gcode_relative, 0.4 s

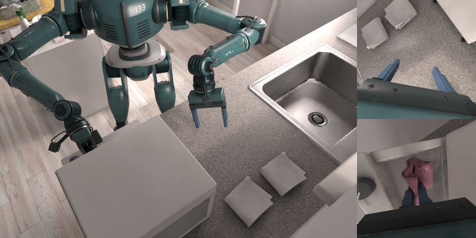R 688 -93 155, 81 42 -40, -36 -18 -92, 11. L 542 260 123, 39 15 -91, -27 -92 -27, 85. Base. Camera 1064 92 848, -61 7 -79, 13 99 -2

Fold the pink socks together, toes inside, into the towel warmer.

T1 G91 G1 X-15.5 Y-8.3 Z-27.3 A-0.5 B1.0 C-0.1 S8.2
